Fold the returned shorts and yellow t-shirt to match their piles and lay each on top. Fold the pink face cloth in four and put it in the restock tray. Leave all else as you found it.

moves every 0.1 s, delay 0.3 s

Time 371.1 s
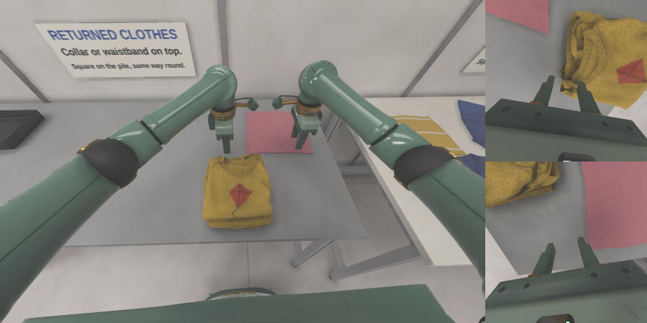C552 R550612355500600500495500600044e591571297 L491611352500600500506500400044e443566298 E496552

L501500500 B510495496
B513493495
B516491493
B519489492
B521488492
B523488491
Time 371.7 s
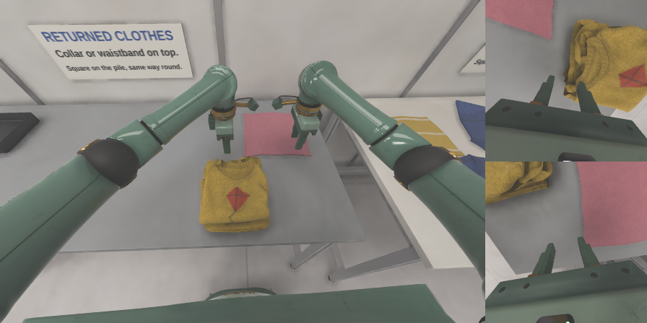C552 R550612355500600500495500600044e592571298 L491611352500600500506500400044e444566299 E496552

B523487491
B522487491
B521488492
B520490492
B517491493
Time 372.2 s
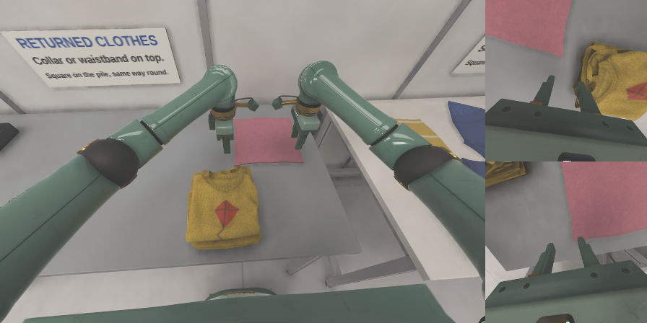C552 R550612355500600500495500600044e591571297 L491611352500600500506500400044e444566297 E496552

B513493494
B510495496
B506497498
hold
hold
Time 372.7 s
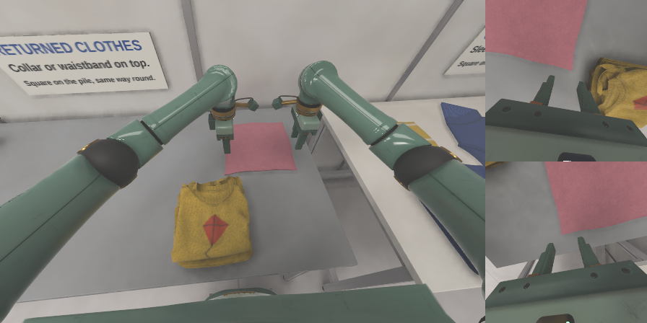C552 R550612355500600500495500600044e591571297 L491611352500600500506500400044e443566297 E496552

hold
hold
hold
R500505500 L500505500
R499511500 L500512500
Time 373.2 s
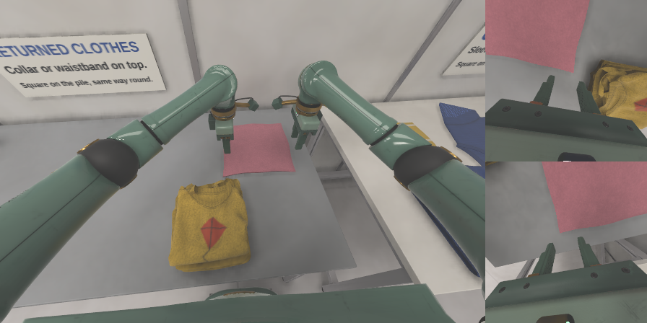C552 R550612355500600500495500600044e591571297 L491611352500600500506500400044e444566298 E496552

R499518500 L500519500
R499522501 L500523500
R499525501 L500526500
R499525501 L500526500
R500525500 L500526500
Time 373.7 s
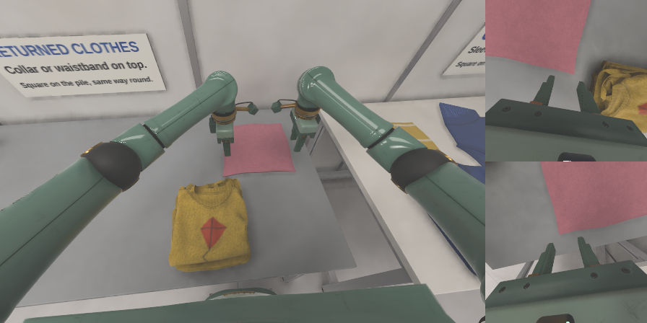C552 R550616356500600500495500600044e590573297 L491616352500600500506500400044e444568297 E496552

R499525500500499500500 L500525500
R499525500 L500525500
R500525500 L500525499
R500525499501500500500 L500524500
R500524499 L500524500
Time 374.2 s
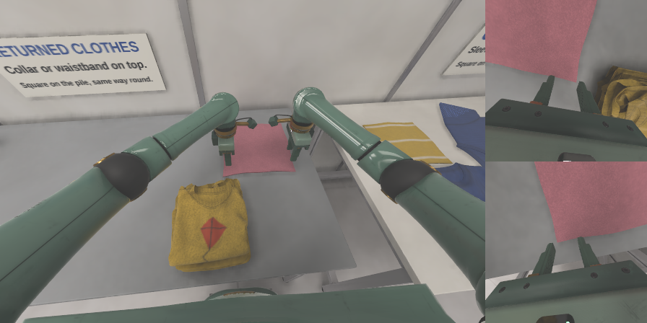C552 R549630356500600500494500600044e586579294 L491630353500600500506500400044e447572294 E496552

R500520500 L501520499
R500515500 L500514499
L500507500
R500502499
hold
